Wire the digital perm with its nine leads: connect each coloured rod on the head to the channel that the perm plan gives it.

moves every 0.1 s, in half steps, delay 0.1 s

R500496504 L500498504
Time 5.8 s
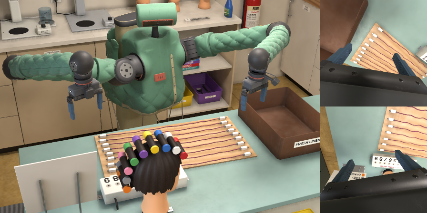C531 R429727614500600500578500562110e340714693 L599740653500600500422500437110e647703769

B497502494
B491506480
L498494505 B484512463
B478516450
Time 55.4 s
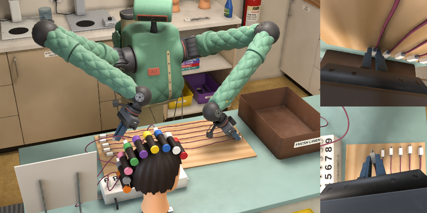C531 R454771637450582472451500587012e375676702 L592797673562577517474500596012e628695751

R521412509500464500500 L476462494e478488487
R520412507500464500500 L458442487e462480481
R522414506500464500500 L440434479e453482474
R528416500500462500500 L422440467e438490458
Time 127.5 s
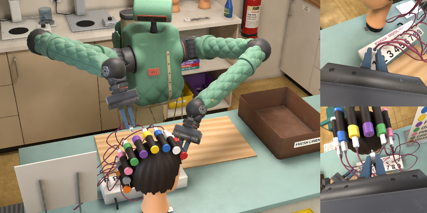C531 R475720579529581449406514468012e370685699 L519771600466564432411500545012e617710735

hold
hold
hold
R506496489 L501510502
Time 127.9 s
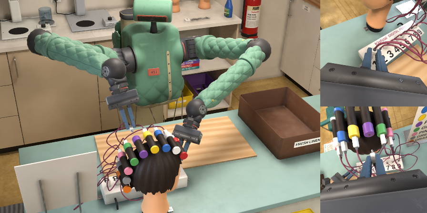C531 R475720579529581449406514468012e371685699 L519771600466565432411500545012e617710735

R511498474 L500526500e489526483
R514500466 L500534500
R513498467 L500530500
R511496474 L500524504
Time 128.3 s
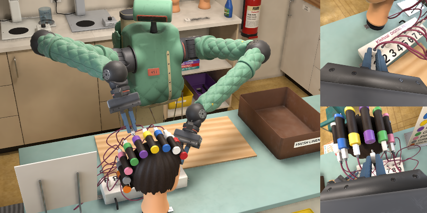C531 R476720574529581450406514468012e375685696 L519776600466564432411500545012e616712734

R510494481e531514470 L500518506
R507492486 L500514504
R504496490 L501510502
hold
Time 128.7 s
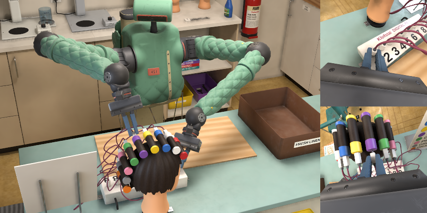C531 R478720568529582450406514468012e379685693 L519781600466564431411500545012e616714733

R503498497
R503498497
hold
hold
R505498491 L499512503
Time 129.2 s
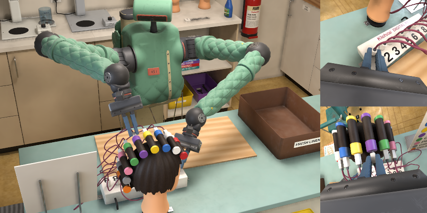C531 R478720568529582450406514468012e380685692 L519782600466564431411500545012e616715733

R507498484 L499518503
R507498484 L501518502
R505498491
L499510503
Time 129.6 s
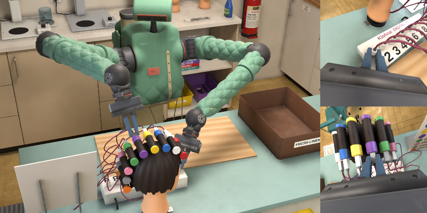C531 R479720566529582451406514468012e382685691 L519783600465564431411500545012e616716733

hold
R504498494 L499508503
R502498499 L499502503
R500498504 L499496503e489502494
R500498506 L499494503e488504492
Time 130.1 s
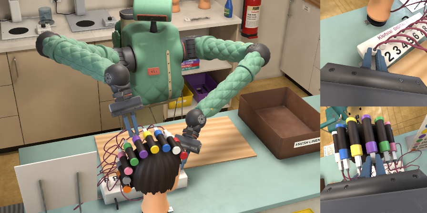C531 R479720566529582450406514468012e381685691 L519783600465564431411500545012e616716732

hold
hold
hold
R500498506500500500511 L501494502498500501511
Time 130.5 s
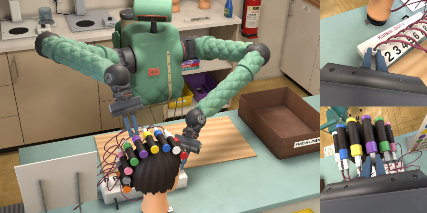C531 R479720566529581449406514469012e380685692 L519783600466565432411500545012e616714733

hold
hold
hold
hold
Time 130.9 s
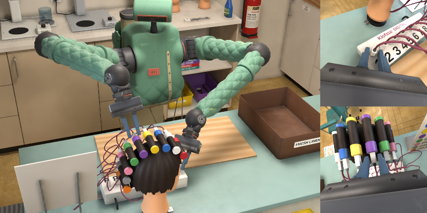C531 R479720567529581449406514469023e380685692 L519783599465564432411500545023e616714733

hold
R499490507 L504492511
R496480512 L511484522503502497500
R491468525 L515476533507504491500
R483462537 L516474541514508481500
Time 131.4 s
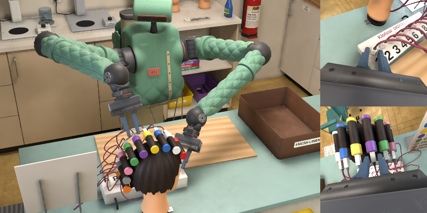C531 R478719568529581449406514469023e379685693 L520782601466565432411500545023e617713734

R470466549500506500500 L519480546519512477500
R461478559500512500500e468500522 L521484547522514474500e496492500
R457488565503514501500e460504525 L524492549524514473500e490492497
R452496569503516501500e457502528 L525494550524516473500e488492496
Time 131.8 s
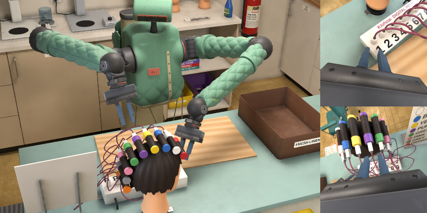C531 R473713575527581448405514471023e372682700 L523778609471576442414507551023e618707737

R453500571501516502510e459502532 L525494552524516473505
R455500570501516504500e460506529 L525494552524514473500
R455500570501516502518 L525494550524512473512
R453502571503516501500 L526490550523514471500
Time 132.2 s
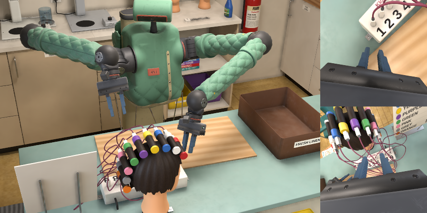C531 R462713592520582446402513484033e359683709 L529777621484590460424514564023e618702739

R453502571503516501508 L526486550523514471519
R453500571501516504500 L526482548523514471500
R455500570501516504500e465520525 L523478547524514473518e464478491
R453500571503518501500e462526524 L523474547524514473500
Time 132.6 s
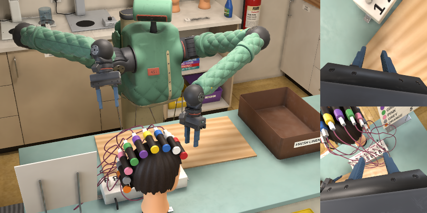C531 R451714606512582444401512496050e348685718 L535775631500597477435517574042e614696740

R452500569503516501500e464526523 L524472542523514471500
R452498569501516504500e465524525 L524468542523514471500
R454500564501516504500e468526522 L524460544520512475500
R458498556503514501500 L528450549514508481500
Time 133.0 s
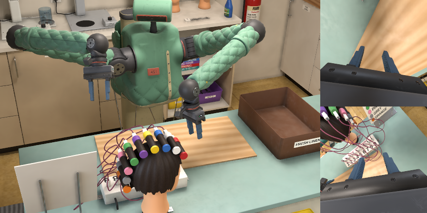C531 R441715621504582444401511509050e338692726 L540769640518598493447516583049e608688741

R467508546503510501500 L534446553510504487500
R480524530501506502500 L540450557
R490534513 L539472549502500499500e528490527
R496532506 L535506533e523504514
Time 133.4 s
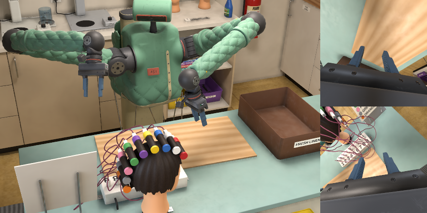C531 R433718630500583444402511516050e332699730 L546759651527596499452515586049e611681748

R499526503 L525524518
R501516502 L512522508
R499508503 L506512504
R500500504
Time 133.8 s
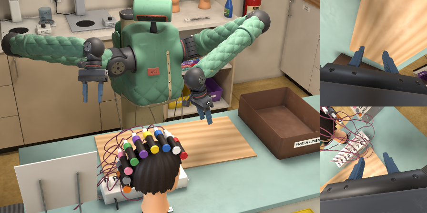C531 R433724630499583444402510517050e330703730 L551762655527596499452514586049e616682752

hold
hold
L501498504
hold
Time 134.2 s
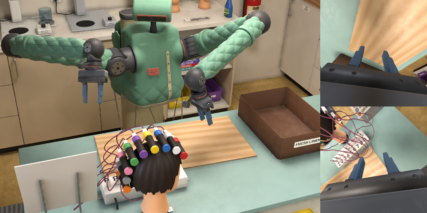C531 R433725631499583444402510517050e330703730 L552763656527596499452514586049e616682752

hold
hold
hold
hold
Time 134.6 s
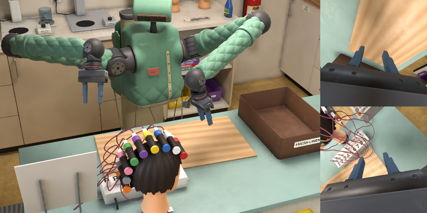C531 R433725630499583444402510517050e330703730 L552763655527596500452514586049e616682752

hold
hold
hold
hold
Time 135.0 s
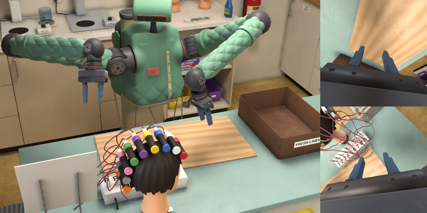C531 R433725630499583444402510517050e330703730 L552763655527596500452514586049e616682752

done
